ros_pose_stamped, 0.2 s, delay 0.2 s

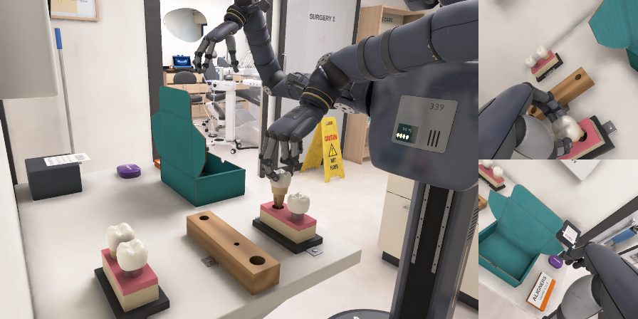R 338 -492 303, 0 0 -100, 100 0 0, 96, tips 15 -12 123, 21 106 124, 4 106 125, -13 107 122, -28 104 102. L 457 -102 126, 2 0 -100, -100 6 -2, 28, tips 15 -24 124, 24 -67 125, 6 -67 125, -10 -42 56, -22 -41 51. Camera 912 346 346, -59 -75 -30, -79 61 2
right_pose: {position: {x: 0.3375, y: -0.4915, z: 0.3034}, orientation: {x: -0.707, y: -0.707, z: 0.000, w: 0.000}}
right_gripper: {position: 0.0960}
right_thumb: {thumb_x: 0.0149, thumb_y: -0.0120, thumb_z: 0.1231}
right_index: {index_x: 0.0211, index_y: 0.1056, index_z: 0.1242}
right_middle: {middle_x: 0.0039, middle_y: 0.1063, middle_z: 0.1253}
right_ring: {ring_x: -0.0125, ring_y: 0.1067, ring_z: 0.1216}
right_little: {little_x: -0.0282, little_y: 0.1044, little_z: 0.1022}
left_pose: {position: {x: 0.4572, y: -0.1022, z: 0.1256}, orientation: {x: -0.687, y: 0.727, z: -0.009, w: 0.007}}
left_gripper: {position: 0.0278}
left_thumb: {thumb_x: 0.0149, thumb_y: -0.0242, thumb_z: 0.1243}
left_index: {index_x: 0.0235, index_y: -0.0670, index_z: 0.1254}
left_middle: {middle_x: 0.0056, middle_y: -0.0670, middle_z: 0.1251}
left_ring: {ring_x: -0.0100, ring_y: -0.0421, ring_z: 0.0563}
left_little: {little_x: -0.0217, little_y: -0.0414, little_z: 0.0509}

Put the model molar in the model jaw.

right_pose: {position: {x: 0.3372, y: -0.4917, z: 0.3034}, orientation: {x: -0.708, y: -0.706, z: 0.000, w: 0.000}}
left_pose: {position: {x: 0.4545, y: -0.1022, z: 0.1080}, orientation: {x: -0.686, y: 0.726, z: -0.042, w: 0.036}}
left_gripper: {position: 0.0134}
left_thumb: {thumb_x: 0.0168, thumb_y: -0.0440, thumb_z: 0.1188}
left_index: {index_x: 0.0224, index_y: -0.0566, index_z: 0.1224}
left_middle: {middle_x: 0.0059, middle_y: -0.0589, middle_z: 0.1220}
left_ring: {ring_x: -0.0106, ring_y: -0.0416, ring_z: 0.0569}
left_little: {little_x: -0.0212, little_y: -0.0411, little_z: 0.0512}
